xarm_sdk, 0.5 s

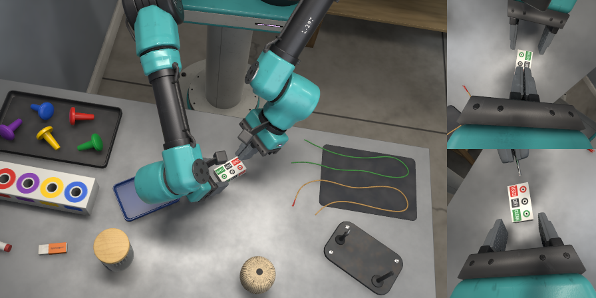R 727 5 37, -44 56 -71, 79 62 0, 58. L 687 74 99, 36 -45 -82, -79 -62 0, 1. Camera 1167 20 1071, -45 0 -90, -10 99 5
right.set_servo_cartesian([726.7, 5.4, 36.7, -179.6, -45.2, 127.9])
right.set_gripper_position(524)
left.set_servo_cartesian([686.7, 74.1, 99.4, -179.9, -35.2, -51.9])
left.set_gripper_position(13)

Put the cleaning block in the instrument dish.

right.set_servo_cartesian([711.1, 27.1, 25.8, -179.6, -45.2, 127.9])
left.set_servo_cartesian([683.8, 77.7, 152.4, -179.8, -35.2, -51.9])
left.set_gripper_position(4)
